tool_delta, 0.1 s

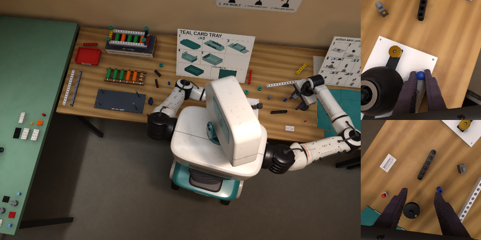R 565 1406 540, 0 100 0, -38 0 93, 55. L 333 1497 490, 34 93 14, 37 0 -93, 16. Base. Camera 1524, -4 95 30, 100 4 0

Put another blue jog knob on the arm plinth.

R500500501500500500500 L491497509501497500491 B500500500
